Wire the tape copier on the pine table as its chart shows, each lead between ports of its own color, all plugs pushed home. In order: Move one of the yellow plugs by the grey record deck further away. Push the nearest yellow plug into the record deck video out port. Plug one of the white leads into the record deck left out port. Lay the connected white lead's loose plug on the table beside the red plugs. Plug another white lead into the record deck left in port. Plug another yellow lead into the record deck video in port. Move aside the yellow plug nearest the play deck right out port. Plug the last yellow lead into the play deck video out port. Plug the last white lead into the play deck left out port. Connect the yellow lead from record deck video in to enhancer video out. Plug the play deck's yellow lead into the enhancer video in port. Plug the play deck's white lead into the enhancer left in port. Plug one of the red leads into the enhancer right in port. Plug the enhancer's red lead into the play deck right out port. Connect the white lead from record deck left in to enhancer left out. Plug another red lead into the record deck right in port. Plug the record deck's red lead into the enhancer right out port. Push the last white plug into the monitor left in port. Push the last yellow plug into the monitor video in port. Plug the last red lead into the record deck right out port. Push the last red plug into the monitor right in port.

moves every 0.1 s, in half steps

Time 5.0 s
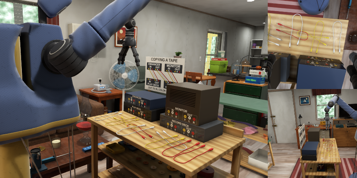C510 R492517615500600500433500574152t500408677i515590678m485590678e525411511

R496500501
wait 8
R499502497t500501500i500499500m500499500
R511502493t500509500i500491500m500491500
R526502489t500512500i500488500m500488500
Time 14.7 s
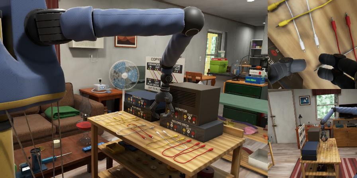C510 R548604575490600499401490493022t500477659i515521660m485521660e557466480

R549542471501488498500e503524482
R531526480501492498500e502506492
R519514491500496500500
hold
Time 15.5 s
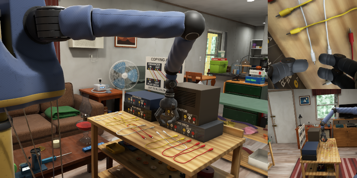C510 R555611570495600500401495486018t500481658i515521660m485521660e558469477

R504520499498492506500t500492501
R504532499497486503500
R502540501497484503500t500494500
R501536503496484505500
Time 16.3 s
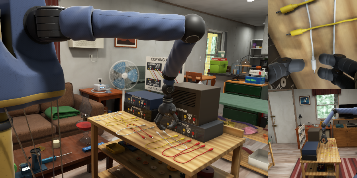C510 R555619568501600502403502475025t500474659i515521660m485521660e558472477

Rt500501500
R498502506t500501500
R489494496
R479486485494502506500t500501500e502502488
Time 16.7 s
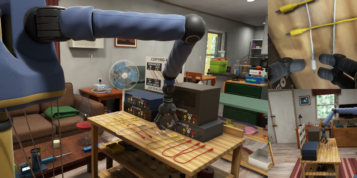C510 R555619569500600502403501475023t500476659i515521660m485521660e558472477

R491476476496522505500e501512463
R508470475497542503500t500501500
R517480478497554501500
R517492484500560500500
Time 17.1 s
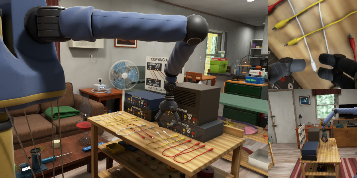C510 R556613564498600500400498501022t500476659i515521660m485521660e558474469

R519500485501564498500
R521500486499564497500
R519500485498562499500e500504487
R519500485498562499500
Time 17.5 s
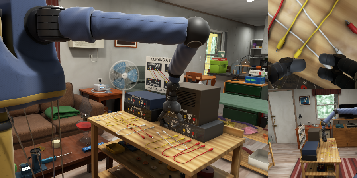C510 R561613560499600500412499547022t500477659i515521660m485521660e558476465

R521500486499564497500
R520504483499562497500
R519514485499560497500
R519524487500554500500e499514496
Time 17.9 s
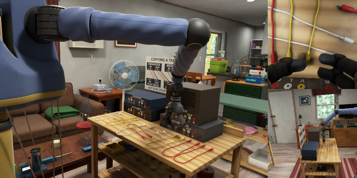C510 R566615557500600499442500582022t500477659i515521660m485521660e557479461

R514532490500540500500
R509534492501522498500
R504522495501510498500
hold
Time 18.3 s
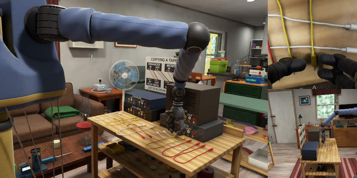C510 R568621555500600499460501592022t500477659i515521660m485521660e557482461

hold
hold
R497500501
hold
hold
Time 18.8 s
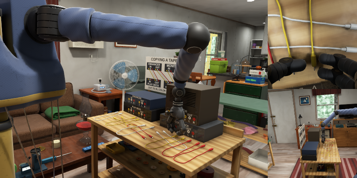C510 R568621555500600500460500592022t500477659i515521660m485521660e557482461

hold
R497498501
hold
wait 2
R496502499500502500500
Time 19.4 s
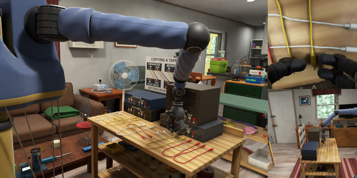C510 R568621556500600500460500592022t500477659i515521660m485521660e557482461

R492506498500506500500
R490508497500510500500
R490510499500510500500
R490510499500510500500
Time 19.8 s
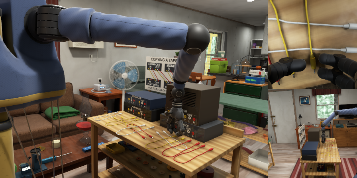C510 R567622555500600500466500594022t500477659i515521660m485521660e557483461

R492510500501508498500
R496510499
R498510499
R498510499
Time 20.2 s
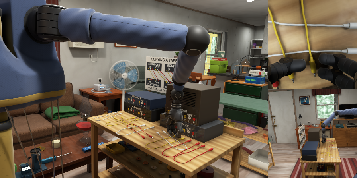C510 R567624555500600500469500595022t500477659i515521660m485521660e557485462

R496512499
R496512499
R498510499
R498510499
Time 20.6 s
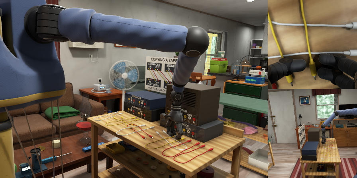C510 R566627555500600500469500595022t500477659i515521660m485521660e557486462

R496498499
Rt500501500
hold
hold
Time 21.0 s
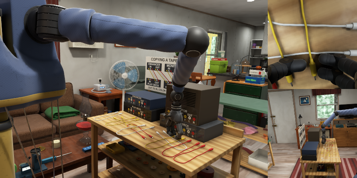C510 R566627555500600500469500595022t500477659i515521660m485521660e557486462

hold
hold
hold
R497502501
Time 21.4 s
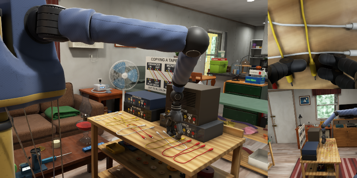C510 R566627555500600500469500595021t500478659i515521660m485521660e557486462

R499508502
R500510500
R498498499
Rt500499501
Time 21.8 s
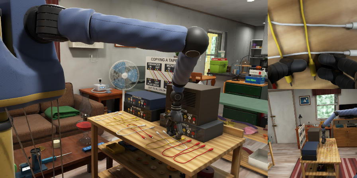C510 R566627555500600500469500595021t500478658i515521659m485521660e557486462

R498500499
hold
hold
hold
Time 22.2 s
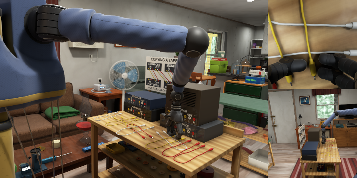C510 R566627555500600500469500595021t500477659i515521660m485521660e557486462

hold
Rt500503500i500498500m500498500
R498498499t500505500i500495500m500495500
Rt500505500
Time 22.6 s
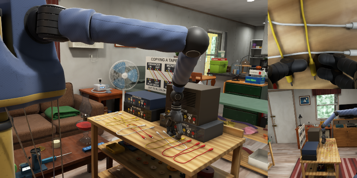C510 R566627555500600500469500595019t500479659i515520660m485520660e557486462

Rt500504500i500495500m500495500
Rt500503500i500495500m500495500
Rt500503500i500495500m500495500
Rt500499500i500495500m500499500
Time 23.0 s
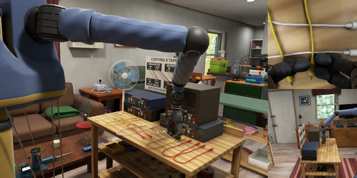C510 R566627555500600500469500595008t500484659i515514660m485514660e557486462

Ri500495500m500501500
Ri500495500
Ri500495500
Rt500502499i500499499m500498499
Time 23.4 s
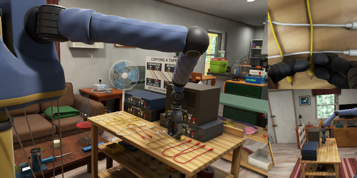C510 R566626555500600500469500595007t500482659i515508661m485515660e557486462

Rt500505498i500499498m500496498
Ri500499498
Rm500497499
hold
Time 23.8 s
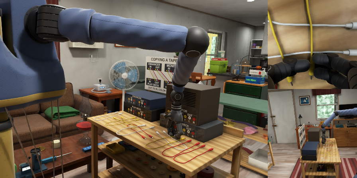C510 R566627555500600500469500595005t500484659i515509660m485513660e557486462

hold
hold
R481498494
R463492491500498500500
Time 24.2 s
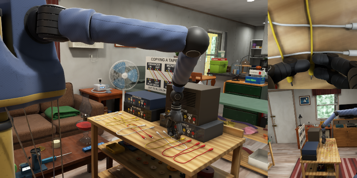C510 R565626555500600500469500595004t500484658i515509660m485513660e557486461

R457478497500492500500i500497499
R458464508500484500500t500503499m500498499
R458472521500474500500m500497499
R458488529500466500500t500504498i500496498
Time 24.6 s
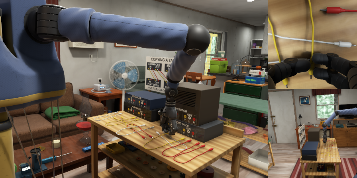C510 R556621556501600500458500591003t500485658i515509660m485512660e557484460

R457498531497464501500e503490539
R456498533497464501500t500505497i500495498m500496498
R456496533500464500500
R455496530500464500500t500507496i500494497m500495497
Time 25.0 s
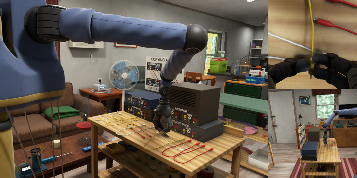C510 R548620563500600500435500576003t500485659i515508660m485512660e558483468

R457496531500464500500
R456496533500462500500
R456498533500464500500t500508495i500493496m500494497e499494537
R455498530500464500500e499490537
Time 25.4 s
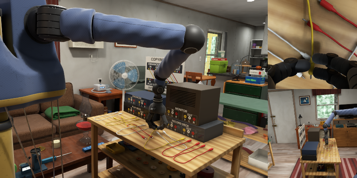C510 R539619570500600500417500556003t500485659i515508660m485512660e557483477

R456498522500464500500e499490531
R455498509500464500500
R452500493500464500500
R452502479500464500500
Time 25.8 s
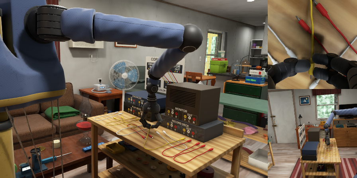C510 R530619573500600500406500534003t500485659i515508660m485512660e557481482

R454502473500464500500
R453502475499462502500
R451502475499462502500
R451502475500464500500e502490492
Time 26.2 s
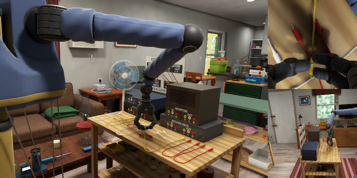C510 R519619567500600500400500504003t500485659i515508660m485512660e557482480

R452504473500464500500
R451502475500464500500
R452502473499464502500
R452504473499464502500
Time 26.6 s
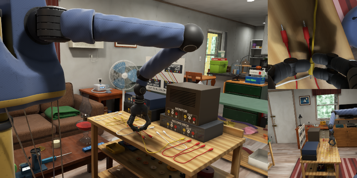C510 R510620561500600500403500477003t500485659i515508660m485512660e557481480

R454506473500464500500
R457510476500466500500e497502503
R467522484498476499500e499504510
R481530492500488500500
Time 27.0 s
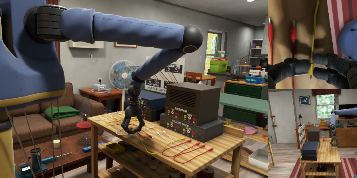C510 R501622556500600500411500454003t500485659i515508660m485512660e557482482

R492522498500496500500
R497508497
hold
hold
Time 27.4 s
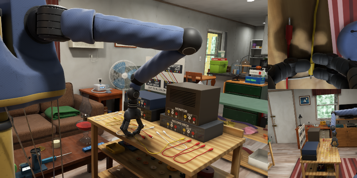C510 R500625556500600500412500453003t500485659i515508660m485512660e557484482

hold
hold
R500504500
R500508500
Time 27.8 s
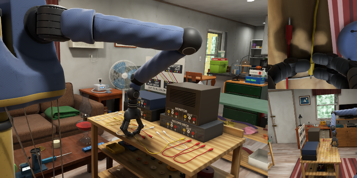C510 R501625556500600500412500453003t500485659i515508660m485512660e557484482

R498512499
R498500499
hold
R497500501
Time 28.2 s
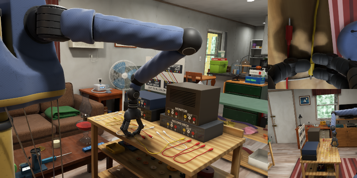C510 R501626556500600500412500453003t500485658i515508660m485512659e557485482

hold
hold
hold
Rt500508496
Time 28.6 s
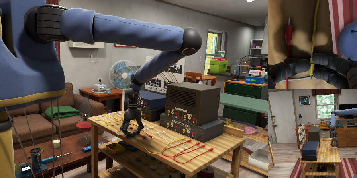C510 R501626556500600500412500453003t500485658i515508660m485512659e557485482

Rt500505497i500497497m500496498
Rt500499499i500505499m500503500
Rt500493501i500512500m500508501
Rt500492502i500512501m500509501
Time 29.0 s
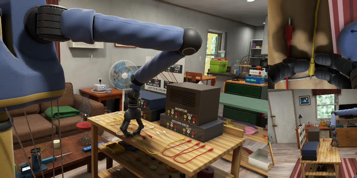C510 R501626556500600500412500453012t500481658i515516660m485516660e557485482

Rt500494501
hold
Ri500501500
hold
hold
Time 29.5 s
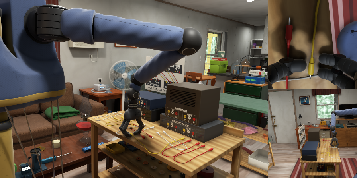C510 R501626556500600500412500453022t500477659i515521661m485521660e557485482

hold
hold
hold
R501478498
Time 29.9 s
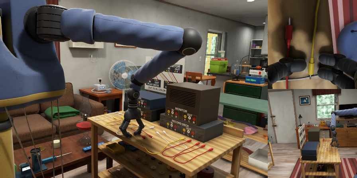C510 R501626556500600500412500453022t500477659i515521661m485521660e557485482

R509456499500504500500
R535444494500514500500
R562446490500524500500
R584462486501542498500e503468428
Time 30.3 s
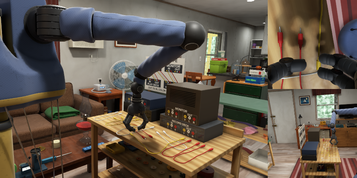C510 R506616555500600500409500459022t500477659i515521661m485521660e558478473

R593482485501558498500e502476434
R595496485499566497500
R592500487499568497500
R590500486499568497500
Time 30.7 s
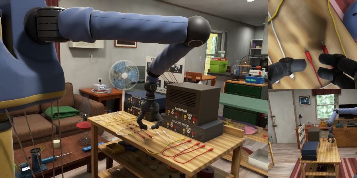C510 R527613552501600500400501501022t500477659i515521661m485521660e558476461

R591500484501568498500e496498459
R591500484501568498500e497494470
R592500487499566496500
R591502484499566497500
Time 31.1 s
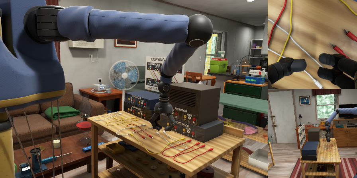C510 R547613549501600499413502550022t500477659i515521660m485521660e557476455

R592498487499566497500
R588514485499562497500
R581530487499552497500
R560536489499536497500e500512513
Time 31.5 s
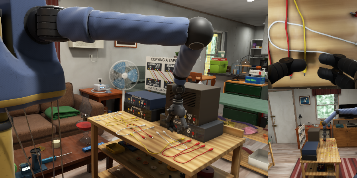C510 R569616545501600497449503586022t500477659i515521660m485521660e557479453

R538530493499520497500
R515516498
R503506499501502498500
hold
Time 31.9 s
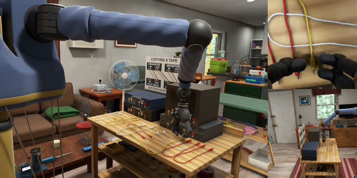C510 R574620545501600496458504591022t500477659i515521660m485521660e557480455

R496500499501500498500
hold
R498502499
R500508500502506501500
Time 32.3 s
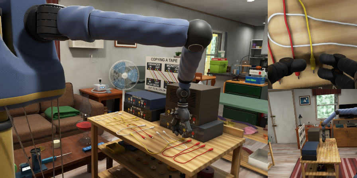C510 R574620545501600496458504591022t500477659i515521660m485521660e557480455

R500516500506512502500
R500522500506512500500
R501524503504508499500t500505500i500495500m500495500
R499520502t500506500
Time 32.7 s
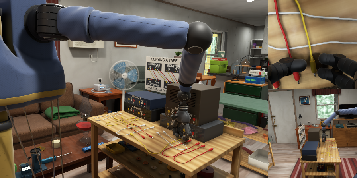C510 R575625545501600499465501594019t500478659i515520660m485520660e556483454

R497514501i500494500m500495500
Rt500504500i500494500m500494500
Ri500494500
Rt500498500i500494500m500500499
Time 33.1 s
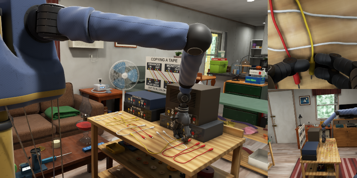C510 R575627545501600500465500594008t500483659i515514661m485515661e556484454

Ri500494499m500502499
Rt500501499i500499499m500498499
Rt500504498i500499498m500496499
Rt500505498
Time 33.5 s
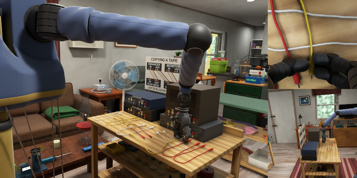C510 R575627545501600500465500594007t500482659i515509660m485514660e556484454

Rm500497499
hold
Rm500497499
hold
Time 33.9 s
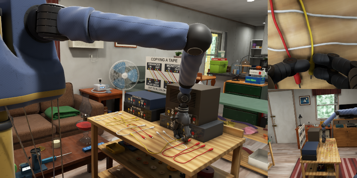C510 R575627545501600500465500594005t500484658i515510659m485513660e556484454

hold
hold
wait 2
R498488499
R497470501t500505497i500496498m500495498
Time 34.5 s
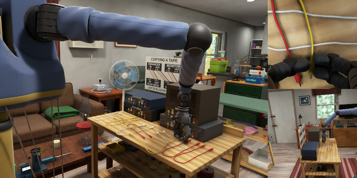C510 R575626545501600500465500594005t500484658i515510659m485513660e556484453

R494450505t500508496i500494497m500493497
R493438508501496498500e501470490
R488448517501484498500
R485468527501472496500
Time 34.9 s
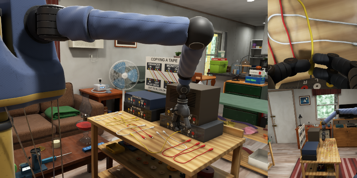C510 R573614548502600501458500591003t500485658i515510659m485512660e557478451

R484488533502468494500m500493497
R486504531504468495500
R493522529503476497500t500505498i500496499m500496498
R504536528503484499500t500503499i500498500m500497499
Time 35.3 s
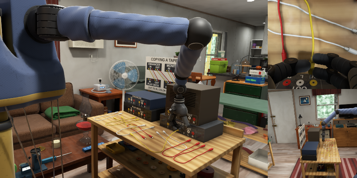C510 R572616555504600503440500580003t500485658i515509660m485511660e557479455

R514532523501492498500
R517518520t500504498i500496498m500496498
R509508511t500505498e500498513
Rt500505497m500495498
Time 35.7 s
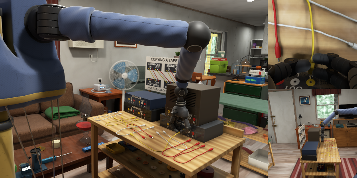C510 R575620558505600504438500579003t500485659i515509660m485511660e557481461

Rt500506497i500495498
Ri500495497
hold
R500498500500498500500t500507496i500494497m500494497
